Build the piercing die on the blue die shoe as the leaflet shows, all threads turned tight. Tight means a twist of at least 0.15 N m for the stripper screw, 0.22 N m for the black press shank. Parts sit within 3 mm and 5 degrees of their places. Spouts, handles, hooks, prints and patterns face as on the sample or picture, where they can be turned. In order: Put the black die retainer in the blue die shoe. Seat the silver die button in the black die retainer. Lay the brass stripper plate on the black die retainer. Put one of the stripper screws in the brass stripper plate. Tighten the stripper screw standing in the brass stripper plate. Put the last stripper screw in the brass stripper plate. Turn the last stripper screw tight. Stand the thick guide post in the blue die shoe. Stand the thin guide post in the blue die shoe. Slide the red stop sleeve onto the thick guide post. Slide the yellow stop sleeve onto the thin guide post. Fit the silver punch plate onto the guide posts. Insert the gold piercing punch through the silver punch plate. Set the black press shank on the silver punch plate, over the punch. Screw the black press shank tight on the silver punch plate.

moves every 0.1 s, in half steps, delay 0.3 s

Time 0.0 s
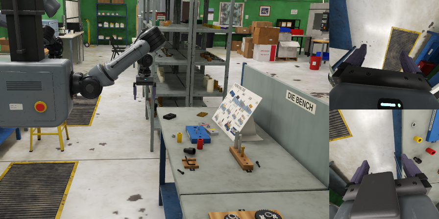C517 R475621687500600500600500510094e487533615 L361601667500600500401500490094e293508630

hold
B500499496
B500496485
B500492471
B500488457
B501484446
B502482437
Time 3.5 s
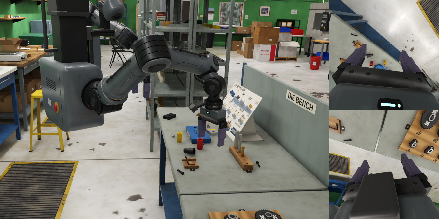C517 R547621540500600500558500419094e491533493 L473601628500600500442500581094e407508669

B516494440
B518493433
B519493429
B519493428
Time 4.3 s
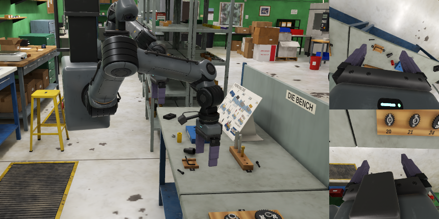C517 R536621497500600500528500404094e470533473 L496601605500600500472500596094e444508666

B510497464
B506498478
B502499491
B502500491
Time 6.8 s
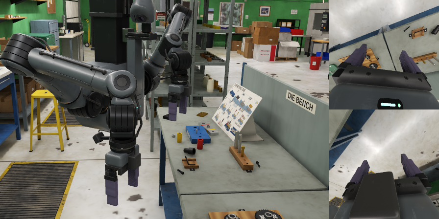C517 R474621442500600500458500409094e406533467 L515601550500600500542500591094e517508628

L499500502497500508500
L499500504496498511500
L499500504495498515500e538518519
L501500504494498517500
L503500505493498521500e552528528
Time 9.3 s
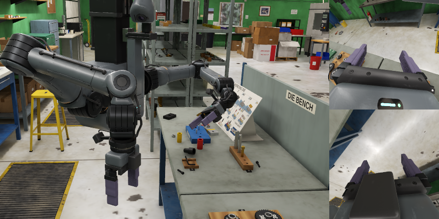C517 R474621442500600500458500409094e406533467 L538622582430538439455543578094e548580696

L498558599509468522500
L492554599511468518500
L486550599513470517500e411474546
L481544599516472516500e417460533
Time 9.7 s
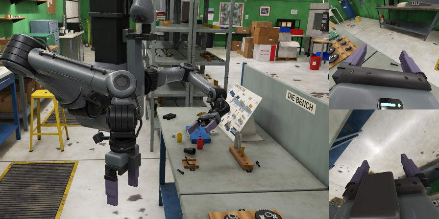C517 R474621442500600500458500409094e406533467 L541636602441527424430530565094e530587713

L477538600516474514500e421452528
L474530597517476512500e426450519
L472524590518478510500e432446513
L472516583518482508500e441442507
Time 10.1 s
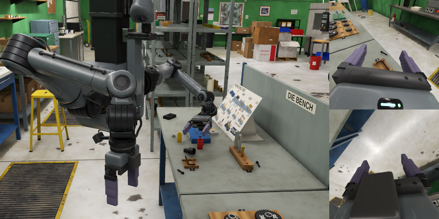C517 R474621442500600500458500409094e406533467 L537647627459529414412512546094e505579725

L469512578518484508500e449442500
L471506573518484508500e456442493
L474502565516486508500e463446492
L474500557515490507500e472452490
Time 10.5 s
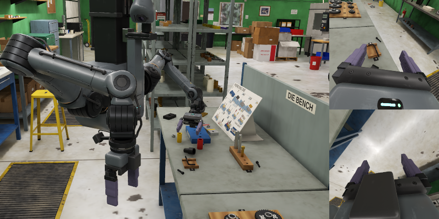C517 R474622442500600500458500409094e406533467 L531652646470538412405500532094e492567726

L477498549513492504500e477456488
L480496542511492504500e479460487
L483496537509494503500e485466489
L488496528508496503500e488474492
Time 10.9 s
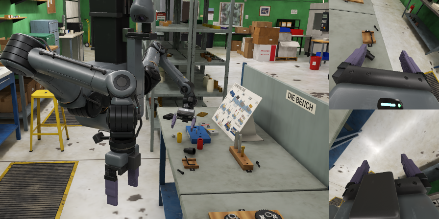C517 R474621442500600500458500409094e406533467 L525653659476546414403492523094e486558725

L492496518506496502500e492482493
L494498511504498501500
hold
hold
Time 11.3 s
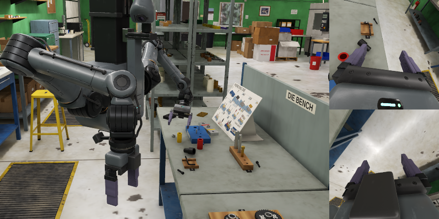C517 R474621442500600500458500409094e406533467 L522652667479552417402488517094e482551722

hold
L501500504502500501500
L505506516504496501500
L512514538509492503500
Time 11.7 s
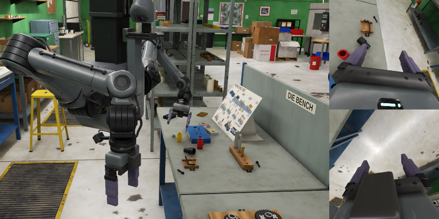C517 R474621442500600500458500409094e406533467 L521651668480553418402487516094e482549722

L521522564516488503500
L527526589521484505500e502502501
L527528613527480507500e502504501
L524528635531476508500e504500499
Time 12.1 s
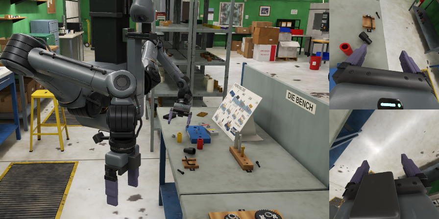C517 R474621442500600500458500409094e406533467 L524654677483558421402485509094e483549721

L521522655535472508500e506498500
L514514670539468509500e506498500
L504504681540466512500e507498498
L494490686540466512500e509500499
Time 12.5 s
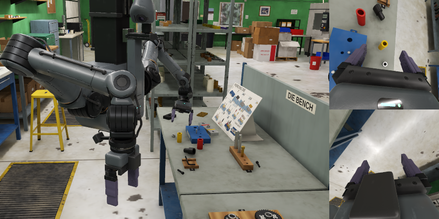C517 R474621442500600500458500409094e406533467 L528659701491572431403479491094e483549721

L486476685541466510500e507498498
L475464680541464510500e507496498
L467452666539464509500e503498499
L464444650537468508500e504498499
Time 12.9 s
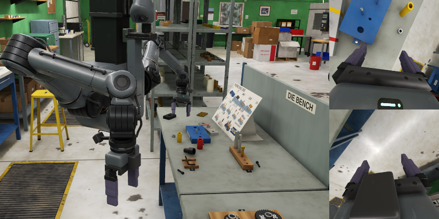C517 R474621442500600500458500409094e406533467 L528658745500590457412480457094e486549721

L461442633533470507500e507498498
L462442612530474506500e504500499
L465446590526478505500e504498499
L471454568520482505500e503498499
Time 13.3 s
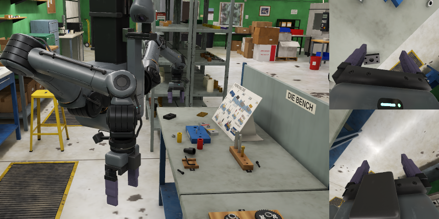C517 R474621442500600500458500409094e406533467 L522648775502598480425488435094e487549721

L478466547514486503500e503500499
L487482525508492501500
L495492509504498501500
hold
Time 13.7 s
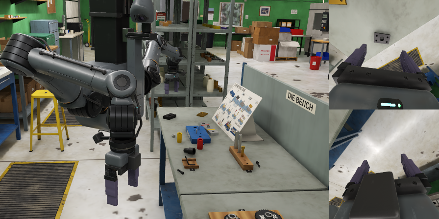C517 R474622442500600500458500409094e406533467 L514636794500600498438499422094e488549721

hold
hold
L500504500500496500474
L500510500500490500500
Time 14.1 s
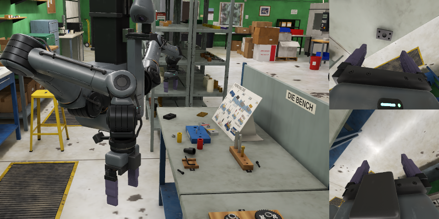C517 R474621442500600500458500409094e406533467 L513635795500600500439500421094e488549721

L500516500500482500500
L500522500500474500500
L500528500500468500500
L500532500500464500500
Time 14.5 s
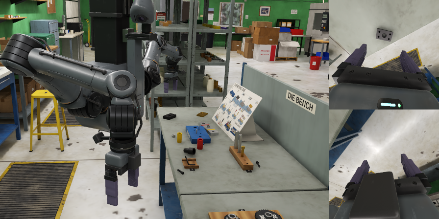C517 R474621442500600500458500409094e406533467 L513637795500600500445500417084e488550721

L500532500500464500500
L499530502500464500500
L499530502500464500500
L500532500500462500500
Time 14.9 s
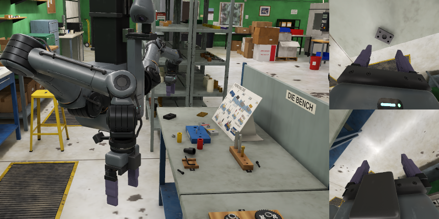C517 R474621442500600500458500409094e406533467 L513643795500600500465500406068e487554723

L500532500500462500500
L500532500500464500500
L500532500500464500500
L500530500502464501500e493532508
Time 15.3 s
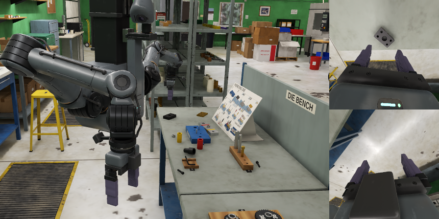C517 R474621442500600500458500409094e406533467 L513650796500600500493500400068e487560725

L500530500502464501500
L500532500500464500500
L500532500500464500500
L500530500500464500500
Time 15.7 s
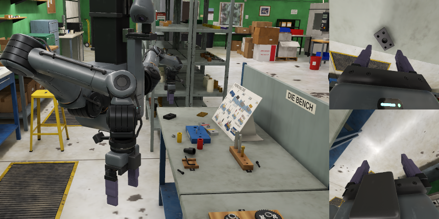C517 R474621442500600500458500409094e406533467 L513657796500600500521500402068e486566727

L497530501500464500500
L499532502500464500500
L502532501500464500500
L500530500500464500500
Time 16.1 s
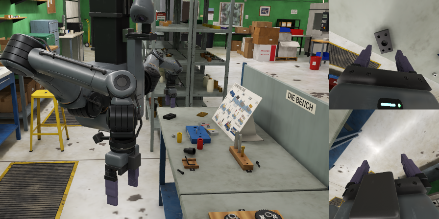C517 R474621442500600500458500409094e406533467 L513664796500600500547500412068e486572728

L500528500500466500500
L500524500500470500500
L500518500500480500500
L500510500502488501500
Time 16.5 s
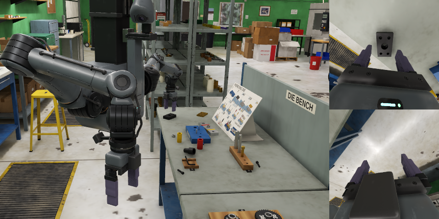C517 R474621442500600500458500409094e406533467 L513671796500600500571500430068e487579728

L500504500502494501500
L500502500500498500500
hold
hold
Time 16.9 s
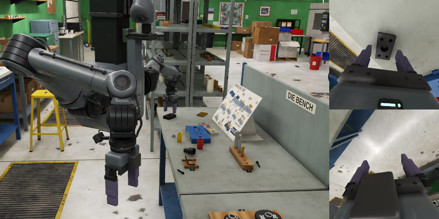C517 R474621442500600500458500409094e406533467 L513674796500600500579500438068e487581728

hold
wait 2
L500508500
L501520498
L501530496
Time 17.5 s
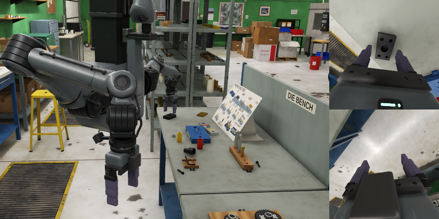C517 R474621442500600500458500409094e406533467 L513674796500600500579500439068e487581728

L499536496
L501530498
L500520500
hold
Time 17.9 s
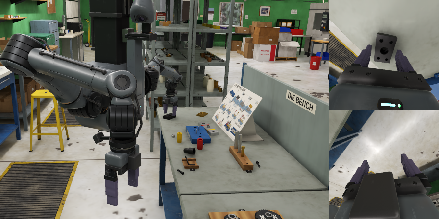C517 R474621442500600500458500409094e406533467 L513679795500600500579500439068e488583728

L500502500
L500500500500500500460
L500500500500500500460
L500500500500500500460
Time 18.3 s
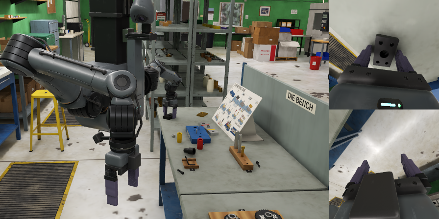C517 R474621442500600500458500409094e406533467 L513683795500600500579500439068e488586728

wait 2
L500500500500500500460
L500500500500500500490
L500500500500500500490
L500500500500500500490
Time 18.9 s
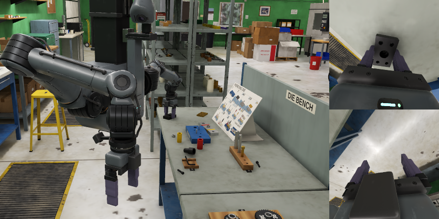C517 R474621442500600500458500409094e406533467 L513683795500600500579500439052e488586728

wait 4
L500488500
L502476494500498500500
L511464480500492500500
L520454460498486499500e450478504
